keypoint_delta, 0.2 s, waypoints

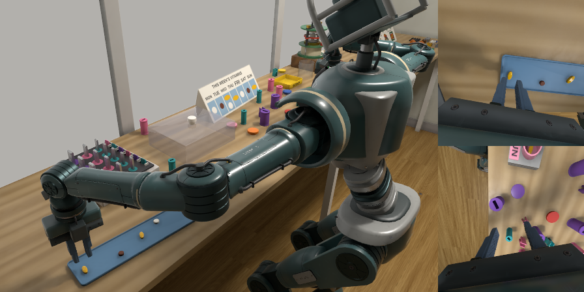R 435 533 1375, 0 100 0, -93 0 37, 54. L -312 626 596, 0 100 1, 80 0 60, 19. Base. Camera 685, 0 50 87, 100 0 0

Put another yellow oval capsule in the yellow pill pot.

R500499500500500500500500501 L498504498496500497504500503 B500500500
